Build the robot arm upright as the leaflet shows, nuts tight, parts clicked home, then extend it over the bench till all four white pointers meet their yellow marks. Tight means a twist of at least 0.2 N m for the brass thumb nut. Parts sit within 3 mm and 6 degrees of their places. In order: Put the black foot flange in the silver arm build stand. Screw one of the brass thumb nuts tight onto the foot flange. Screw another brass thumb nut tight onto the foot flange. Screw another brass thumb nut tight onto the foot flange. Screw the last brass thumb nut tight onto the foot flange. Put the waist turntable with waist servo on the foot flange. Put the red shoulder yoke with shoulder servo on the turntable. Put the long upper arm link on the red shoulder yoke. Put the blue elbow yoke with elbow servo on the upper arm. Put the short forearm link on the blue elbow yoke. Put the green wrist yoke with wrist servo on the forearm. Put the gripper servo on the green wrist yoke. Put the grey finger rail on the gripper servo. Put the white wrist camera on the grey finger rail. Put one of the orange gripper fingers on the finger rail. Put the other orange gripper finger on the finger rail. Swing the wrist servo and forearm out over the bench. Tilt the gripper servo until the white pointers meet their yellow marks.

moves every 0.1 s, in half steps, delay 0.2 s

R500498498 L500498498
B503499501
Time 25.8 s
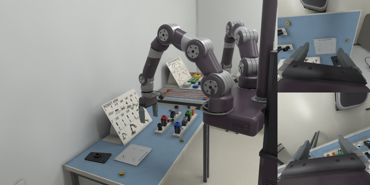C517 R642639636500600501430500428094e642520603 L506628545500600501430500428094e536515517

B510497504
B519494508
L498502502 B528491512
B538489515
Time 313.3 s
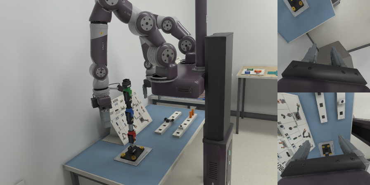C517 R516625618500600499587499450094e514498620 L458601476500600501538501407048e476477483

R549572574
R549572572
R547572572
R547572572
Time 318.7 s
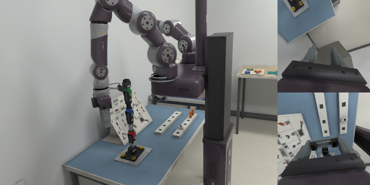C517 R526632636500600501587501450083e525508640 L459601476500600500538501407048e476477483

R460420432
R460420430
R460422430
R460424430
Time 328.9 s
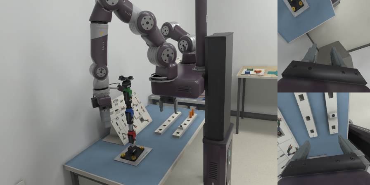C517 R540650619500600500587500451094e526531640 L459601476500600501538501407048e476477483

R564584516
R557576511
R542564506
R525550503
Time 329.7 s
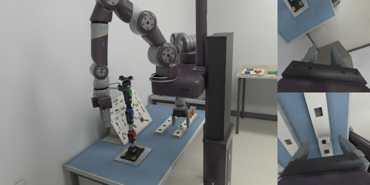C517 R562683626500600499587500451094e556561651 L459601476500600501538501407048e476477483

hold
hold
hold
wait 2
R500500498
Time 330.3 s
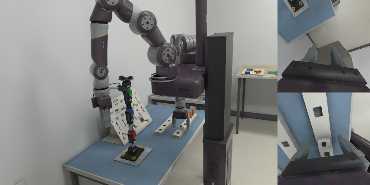C517 R562686626500600500587500451094e556564650 L459601476500600501538501407048e476477483

hold
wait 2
R502498498500500500460
R502498498500500500460
R502498498500500500460
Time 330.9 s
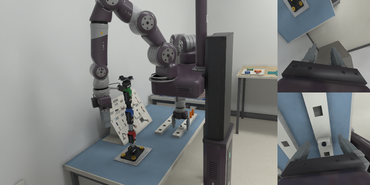C517 R562686626500600500587500451094e556564650 L459601476500600501538501407048e476477483

R502500500500500502461
hold
R502498500500500500500
hold
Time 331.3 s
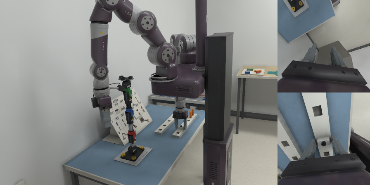C517 R562686625500600500587500451054e556564650 L459601476500600501538501407048e476477483

hold
hold
R500494500 L502494500
R500482500e498482498 L502480500e494480499
R502466500e500466498 L502464500e492464500
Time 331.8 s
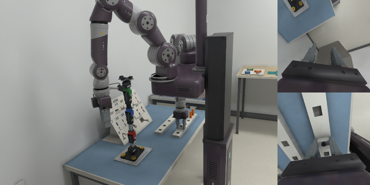C517 R562686625500600500587500451037e556564650 L459601476500600501538501407048e476477483

R502454500e502454500 L502454500e494454499
R502450498e500452500 L502452500e500452502
R500454498e498454500 L502454498e500456502
R500468500e500468498 L502468498e496468501
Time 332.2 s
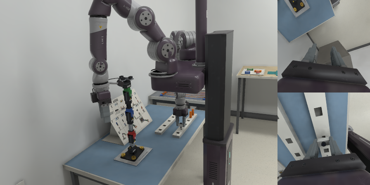C517 R562679625500600500587500451037e556557650 L459594476500600501538501407048e476470483

R502484500 L502484500
hold
hold
hold
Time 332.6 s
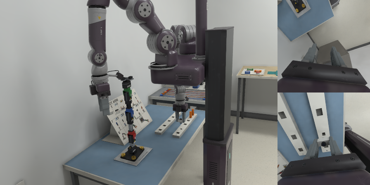C517 R562673625500600500587500451037e556550649 L459587476500600501538501407048e475463482

R500498500
R500496500
R493486493
R485474487
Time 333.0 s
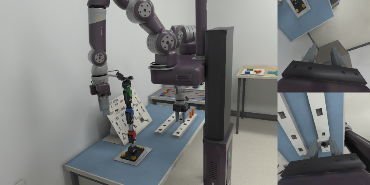C517 R562672625500600500587500451037e556550649 L459587476500600501538501407048e475463482

R469454477
R454434472
R445420468
R439416469
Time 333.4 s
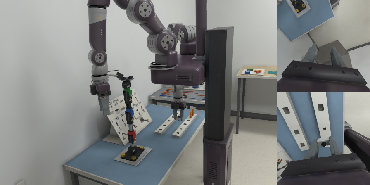C517 R557665622500600500587500451037e549546648 L459587476500600500538501407048e475463482

R437414471
R438414473498500500500
R440412473
R440412473
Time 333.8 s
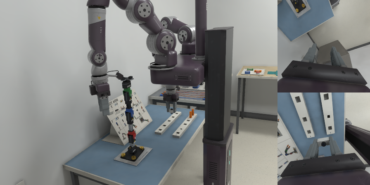C517 R543647616500600501587500450037e526529638 L459588476500600500538501407048e475463482

R440414473
R439414471
R441414471 L502498500
R441412469
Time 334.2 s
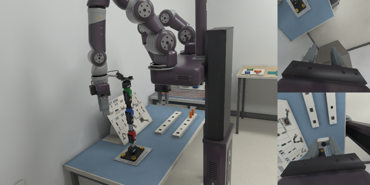C517 R532630611500600501587500450037e513508622 L459588476500600501538501407048e475463482

R443412468
R444412464
R446412462
R445414460
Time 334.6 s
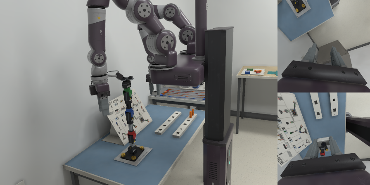C517 R517609603500600500587500450037e512486606 L458588476500600501538501407048e475464482

R447414457500500500500
R450416455
R451418448
R450420442
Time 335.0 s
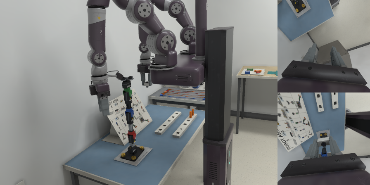C517 R505591593500600501587501450037e519468593 L459588476500600501538501407048e475463482

R451422438
R453426436
R454428430
R453432426
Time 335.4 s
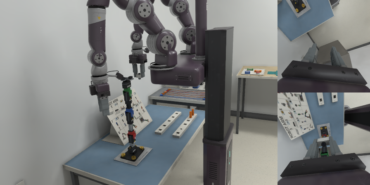C517 R495574581500600501587501450037e528458583 L459588476500600501538501407048e475463482

R450442422
R448450418
R446464419
R447478425
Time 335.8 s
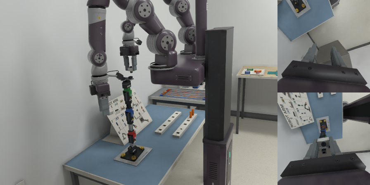C517 R484561564500600501587500450037e532455576 L459588476500600501538501407048e475463482

R457490445
R469498467
R485500487
hold
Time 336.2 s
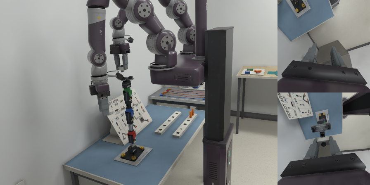C517 R474557550500600500587500450037e527458570 L458588476500600501538501407048e475463482

hold
hold
hold
hold
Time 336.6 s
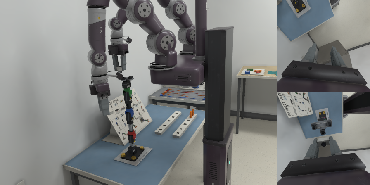C517 R473557550500600500587500450037e526460569 L459587476500600501538501407048e476463483

hold
hold
hold
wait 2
R504498501
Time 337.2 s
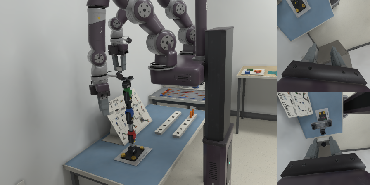C517 R472557549500600500587500450037e525460569 L459588476500600501538501407048e475463482

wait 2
R507502505
R508506511
R511510514
R511514514
R508516511
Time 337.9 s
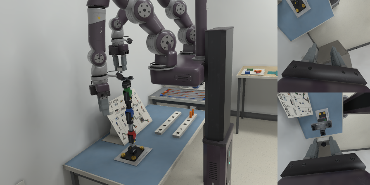C517 R473558550500600500587500450037e526460569 L459588476500600501538501407048e475463482

R507518507
R505520503
R504522501
R504516501
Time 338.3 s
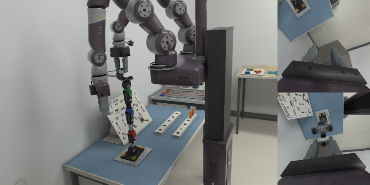C517 R474562553500600500587500450037e525460570 L459588476500600501538501407048e475463482

R502510502
R502504502
hold
hold
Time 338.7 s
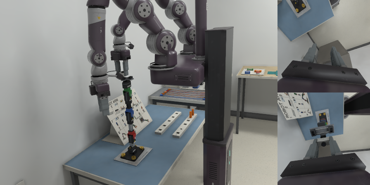C517 R474566553500600500587500450037e523462569 L458588476500600501538501407048e475463482

R504502501
R504508501
R504512501
R502514502
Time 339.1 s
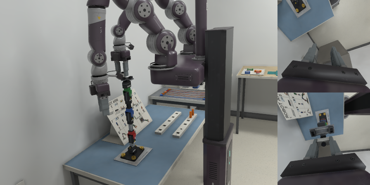C517 R474567553500600500587500450037e523462569 L459588476500600501538501407048e475463482

R505518503
R507522505
hold
hold
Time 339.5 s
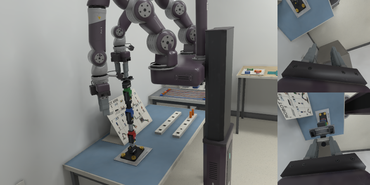C517 R474568552499600500587501450037e522463569 L459587476500600501538501407048e475463482

R505522505
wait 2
R507512505
R507504505
R505498503
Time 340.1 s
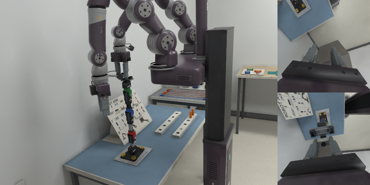C517 R474568552499600500587501450037e522463569 L459588476500600501538501407048e475463482

R505492503
R504492501
R504492501
hold
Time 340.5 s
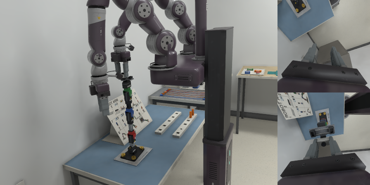C517 R474568553499600499587500450037e523462569 L458588476500600501538501407048e476463483

hold
R504494501502500498525
R504496501
R504498501
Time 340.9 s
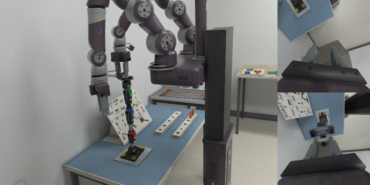C517 R474568553499600499587500450037e523462569 L458587476500600501538501407048e476463483

R504500501
R502486502
R505472505
R514466522
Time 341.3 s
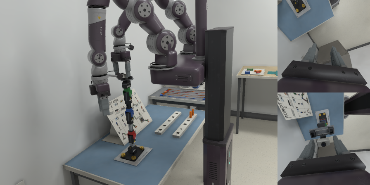C517 R474567553500600500587500450062e522462569 L459587476500600501538501407048e476463482

R524472542
R535492566
R547514587
R555530593
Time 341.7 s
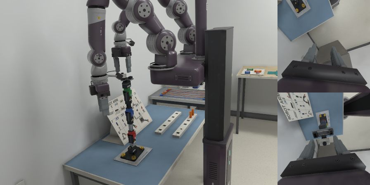C517 R476561557500600500587500450062e527458572 L458588476500600501538501407048e475463482

R558540591
R560544588
R559548586
R561550582
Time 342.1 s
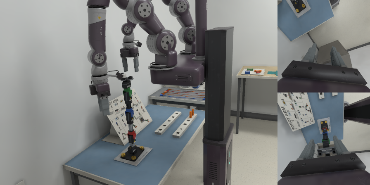C517 R487567575500600499587500450062e530456581 L459587476500600501538501407048e475463482

R563552582
R565554581
R564556579
R564556577
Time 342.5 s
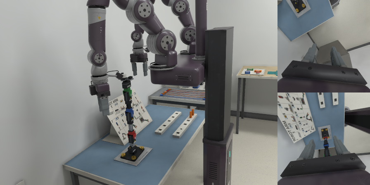C517 R499578593500600499587500450062e529458590 L459588476500600501538501407048e475463482

R565558575
R567560575
R567558571500500502500
R567558571e519554588
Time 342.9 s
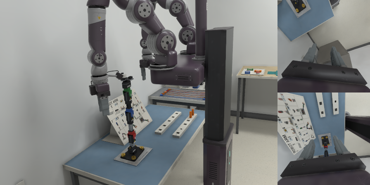C517 R512590610500600500587500450062e526465604 L459588476500600501538501407048e475463482

R565556571e527556586
R567558571
R570562566
R569564564
